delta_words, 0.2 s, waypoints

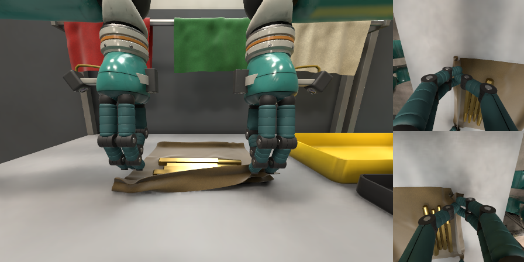R 98 92 195, -1 99 -11, 0 -11 -99, 0, tips 0 -6 146, 12 4 147, -12 2 147. L -98 90 199, 0 99 -10, 1 10 99, 0, tips 0 0 143, 12 -1 145, -12 -2 146. Base. Head 0 13. Camera 135, 0 22 98, 100 0 0

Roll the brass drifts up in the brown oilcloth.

R up 4 away 4 open 1t500522487i500481490m500482490 L right 10 up 15 tipaway 7 open 69t500545502i500458502m500459501 B500500500 E500501
